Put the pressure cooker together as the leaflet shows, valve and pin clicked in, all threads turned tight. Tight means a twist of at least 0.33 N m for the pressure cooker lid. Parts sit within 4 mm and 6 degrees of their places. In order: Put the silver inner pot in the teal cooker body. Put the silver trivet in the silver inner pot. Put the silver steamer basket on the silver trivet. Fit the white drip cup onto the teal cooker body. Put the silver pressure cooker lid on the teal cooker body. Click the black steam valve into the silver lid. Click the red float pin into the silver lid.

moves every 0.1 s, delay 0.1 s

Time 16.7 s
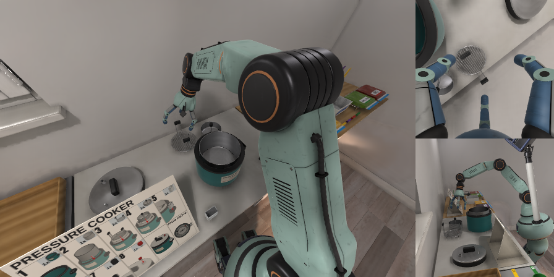C550 R466610371464593498418470549115t500434647i557533646m444532647e527529295

R481516521490500500500
R482522519491501501500
R484529518492501501500
R488529514494501502500
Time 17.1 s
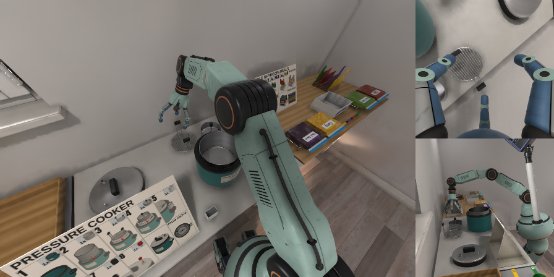C550 R458618380465592484419478554115t500434647i557533646m444532647e519548311

R493523509497501502500
R497514504499501502500
hold
hold
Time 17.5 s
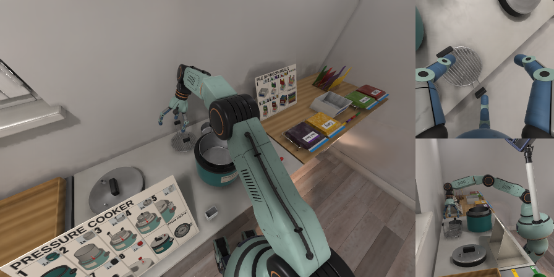C550 R455626383463591480420479556115t500434647i557533646m444532647e516561318

hold
hold
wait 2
R501512502
R501524504
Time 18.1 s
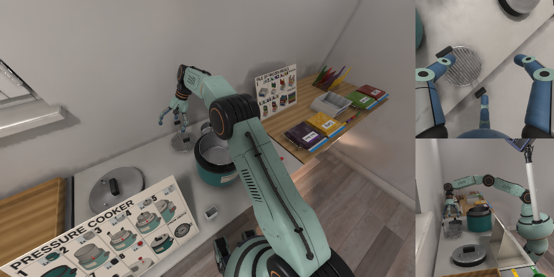C550 R455626383462591481420479556115t500434647i557533646m444532647e516561318

R501526504
R501522503
R501519501
R500516500
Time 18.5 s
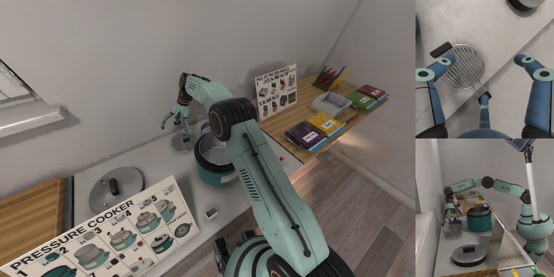C550 R455636384462591480420479556115t500434647i557533646m444532647e516565320

R500510500
hold
R500500500
hold
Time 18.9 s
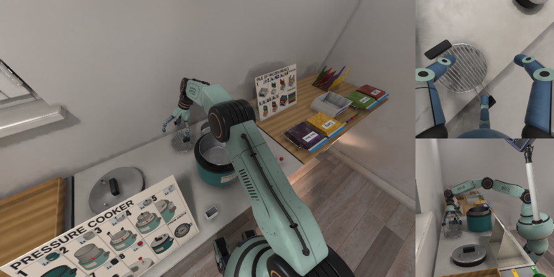C550 R455641385462591480420479556115t500434647i557533646m444532647e515567320

hold
Rt500495500i504503500m495503499
Rt500489500i509506500m490506499
Rm491505500
Rm493504500
Rt500495499m494505499
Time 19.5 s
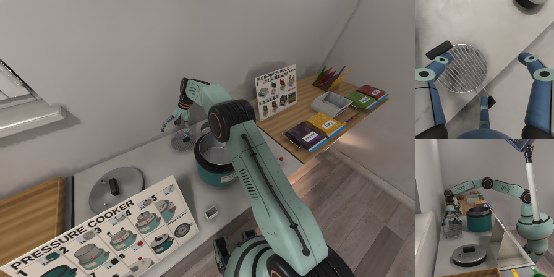C550 R455641385462591481420479556129t500428647i565538646m438535647e515567320

Rt500494498
Rt500493498m494506497
Rt500492498m493507497
Rt500491498m492507497
Rt500490497m492508496
Rm491509496
Rt500489496m491510495
Rt500488497m490511495
R500499500t500487496m489511494
R500488500499503500500m489512494
R500475500499507500500m488513493
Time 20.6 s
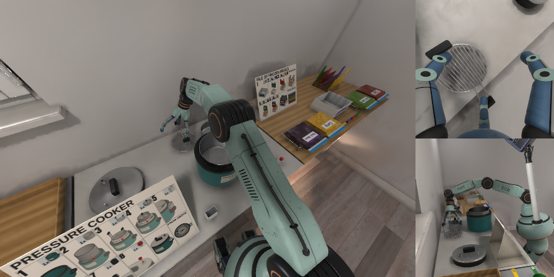C550 R455640385463591481420479556132t500427647i566539646m437534648e515567320

R500463499500512500500m487515493
R500457498500516500500m487516493
R501455497500517500500m486517492
R503456497500518500500m486517492
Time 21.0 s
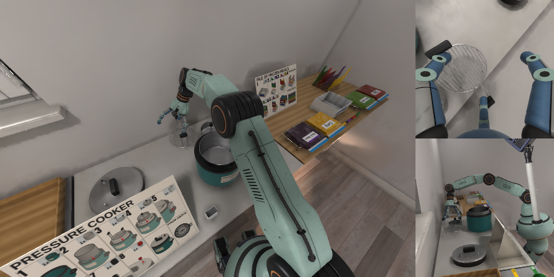C550 R455624384459590488433479571132t500427647i566539646m436534648e518553314

R505456495500518500500m486518491
R507456493500518500500m485519491
R511457491500518500500
R514459488500518500500m484520490
